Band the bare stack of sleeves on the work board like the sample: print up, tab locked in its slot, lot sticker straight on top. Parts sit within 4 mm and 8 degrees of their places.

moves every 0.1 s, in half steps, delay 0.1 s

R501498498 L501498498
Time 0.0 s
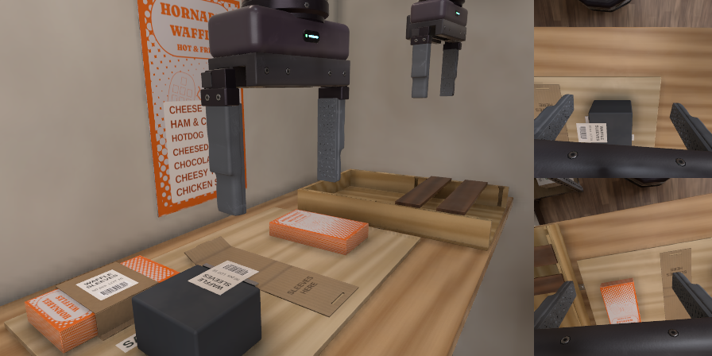C513 R564503397500600500432500426110e638424380 L503520321500600500432500427110e503436248

B502499499
B508495498
B517490497
B525485495
B532481493
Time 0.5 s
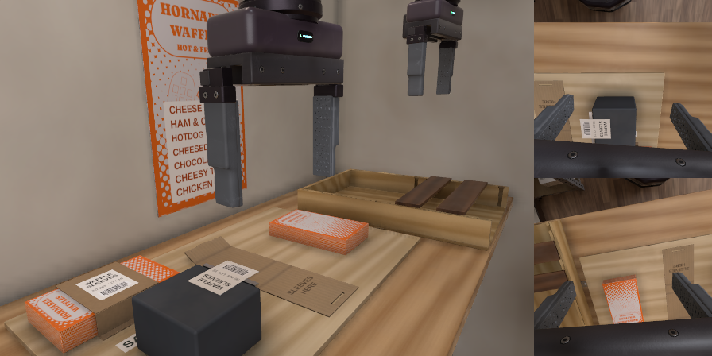C513 R563502403500600500432500427110e636424387 L501519329500600500431500427110e500436257

B538477491
B542475490
B544473490
B545473490
B545473490
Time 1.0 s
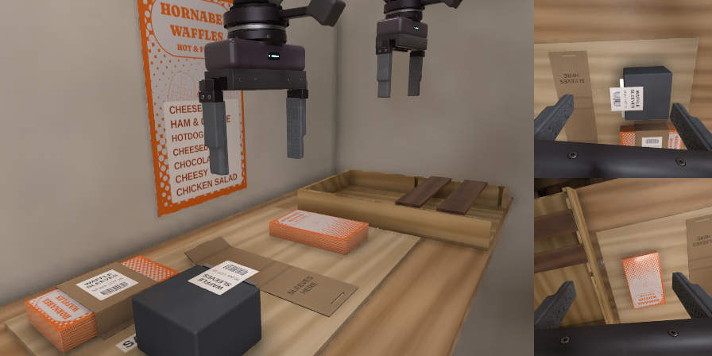C513 R561503432500600500429500429110e634424412 L496520360500600499429500430110e492436286

B544474490
B540476491
B535479492
B529483493
B522487495
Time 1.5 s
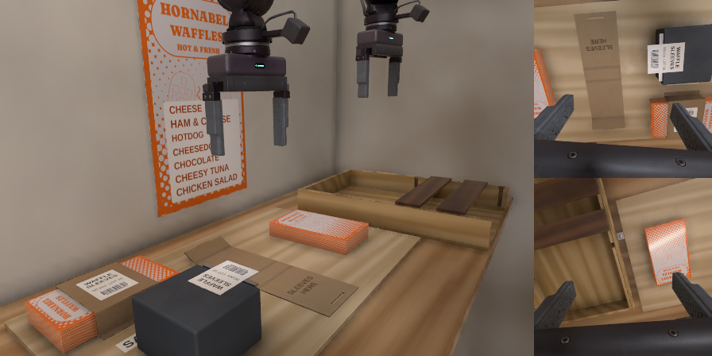C513 R559503458500600500427500432110e632424435 L492520388500600499426499432110e486435314

B514492497
B506496499
hold
hold
hold
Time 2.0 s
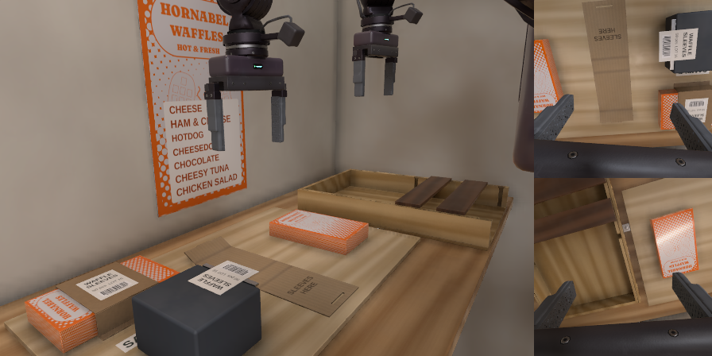C513 R559502461500600500426500432110e632424439 L492519391500600500426500433110e485435318

hold
hold
hold
hold
hold
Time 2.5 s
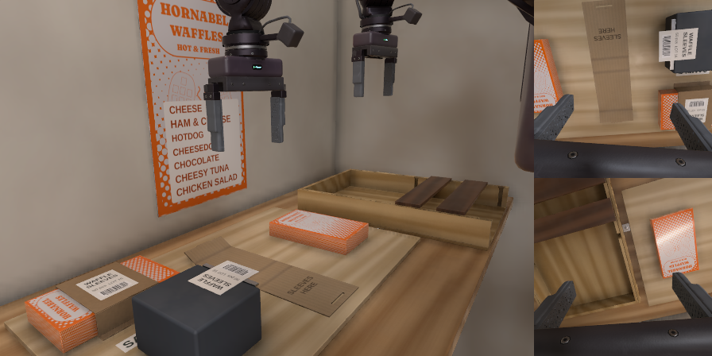C513 R559503462500600500426500432110e631424439 L492520392500600499426500433110e485436319

hold
R473522497503498502495 L491514511497534498500
R445546497504496505490 L479530525493568496500
R435558498504494505500 L472540532491580496500e517500566
R436556499506494506485 L472538532491580496500e523498570
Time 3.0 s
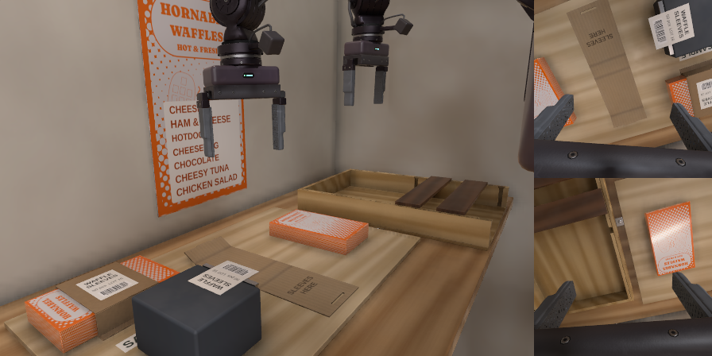C513 R549511461498600502428500430110e624427442 L488525396501600494406499467110e487436327

R438552496506496506500e445536519 L477536528489580498500e526500570
R441552492506496506488e444548523 L476534525490580501500e529504569
R441554495506494506500e444546516 L475534524491580503500e531508566
R440556497506494506495e443544510 L474538526492580505500e521522559
R438556496506496506500e444548509 L473538527492578505500e514532552
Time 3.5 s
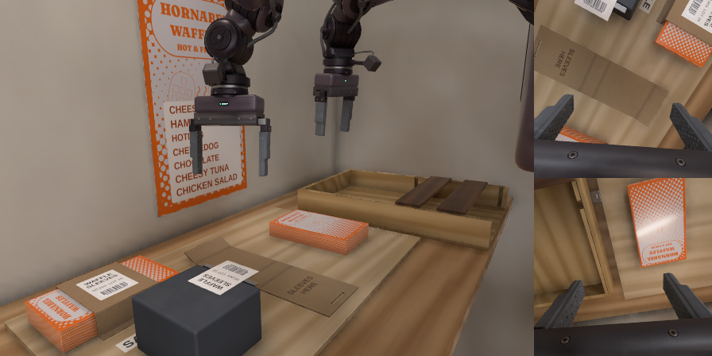C513 R532526461493600507432500427085e610437446 L480536404493599486409500541110e494437344

R438556496506496506495e446554510 L473540527491578506500e511536545
R441558495506494506500 L473540527493580507500e502540537
R446558495506494506500 L475540527495580508500e494542524
R446560495507494507500e451556499 L475542527496580509500e488544514
R446560495507494507500e452564497 L476544525498580511500e480550506
